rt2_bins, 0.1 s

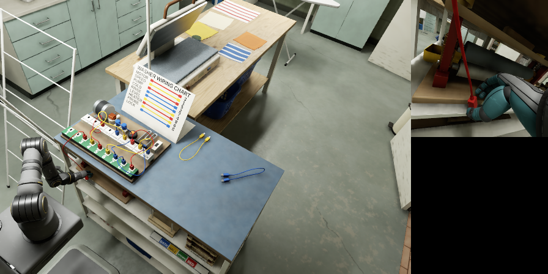R 432 208 682, 37 19 -91, 79 -59 20, 33, tips 13 17 104, 18 62 105, 3 62 105. Base. Camera -134 -741 2156, 62 27 -73, 51 -85 12

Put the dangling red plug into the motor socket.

0 128 128 127 128 128 128 152 128 128 128 128 128 128 128 128 128 128 128 128
